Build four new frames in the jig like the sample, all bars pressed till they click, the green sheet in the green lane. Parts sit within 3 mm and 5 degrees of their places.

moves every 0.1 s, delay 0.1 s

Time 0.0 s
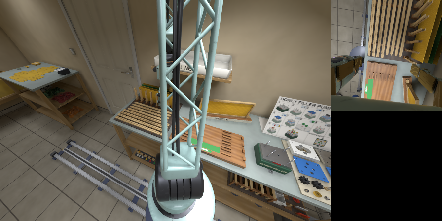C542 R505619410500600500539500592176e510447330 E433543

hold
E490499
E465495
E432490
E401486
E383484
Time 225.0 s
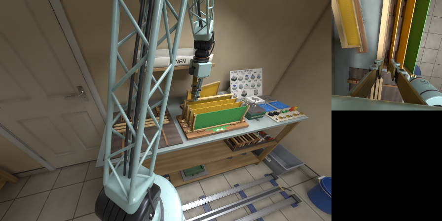C537 R551600421502600501525501403024e504454330 E394537

R443510485
R444513486
R444516488
R445518488
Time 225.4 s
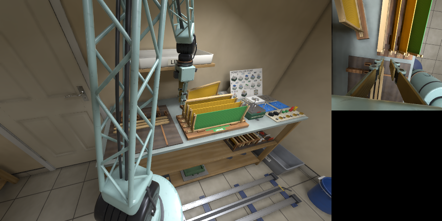C537 R528604415502600501525501403024e494450324 E394537

R445520488
R445522488
R445522488
R446522488
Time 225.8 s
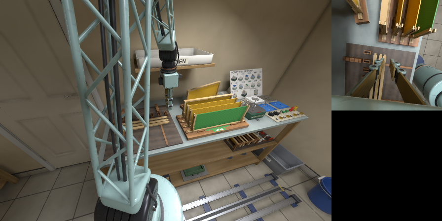C537 R505612409502600501526500403024e486449322 E394537

R446522487
R446523487
R446523486
R446523487499500503500
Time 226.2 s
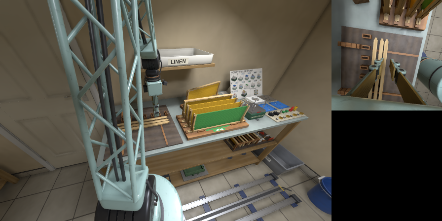C537 R483622404503600501526500403024e479449324 E394537

R446523487
R446523488
R449522488
R453521490
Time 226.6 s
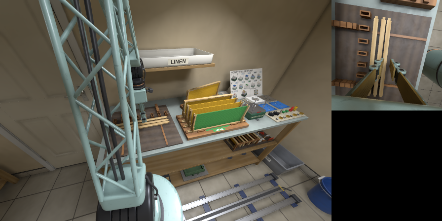C537 R461631398503600500525500403024e469451328 E394537

R462519493
R470516494
R480513497
R488510499
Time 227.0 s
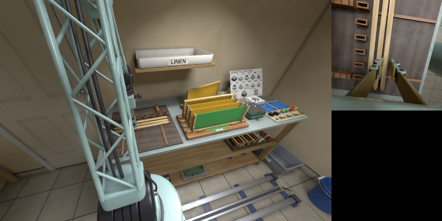C537 R445639394502600501525500403024e460454334 E394537

R495505500
hold
hold
hold
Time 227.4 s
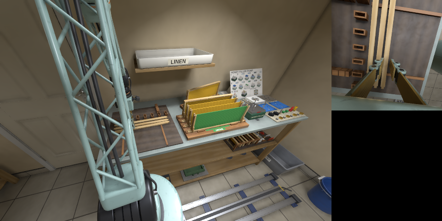C537 R442641394501600500526500403024e459455336 E394537

hold
hold
hold
R500505499500499500500
R500510498500498500500
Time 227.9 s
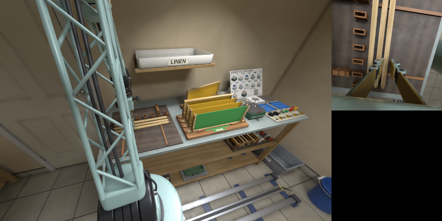C537 R442641394500600500526500403024e459455336 E394537

R501511498
R501508498
R501506498
R500505499
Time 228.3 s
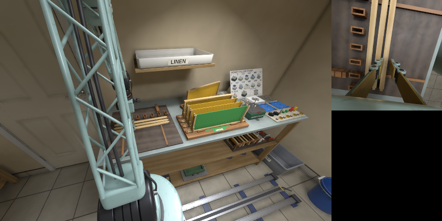C537 R442645393500600500527500404024e458456339 E394537

R501503496
R502502494
R502500494
R500497498
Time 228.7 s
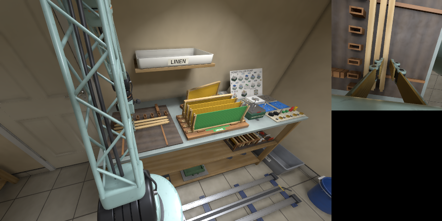C537 R443646392500600501527501404024e458456339 E394537

R499496503
R498496508
R498499508
R499499503
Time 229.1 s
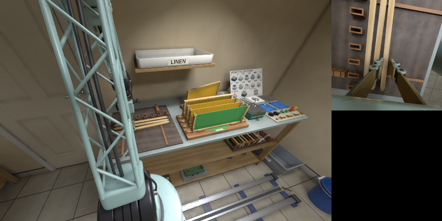C537 R443645392500600500527500404024e458456339 E394537

hold
hold
hold
R500504500500498500500
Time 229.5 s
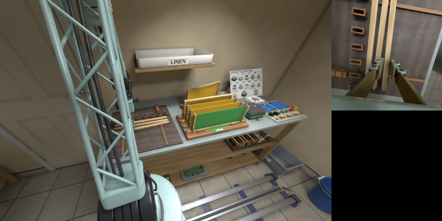C537 R442644393500600500527500404024e458456339 E394537

R500507500500496500500
R500509500
R500508500
R500505500
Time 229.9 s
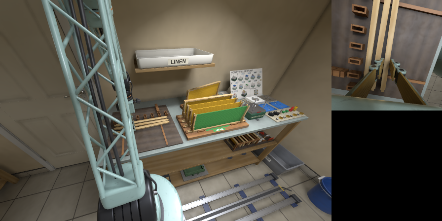C537 R442646393500600500530500405024e458457341 E394537

hold
hold
R500500500500500500485
hold
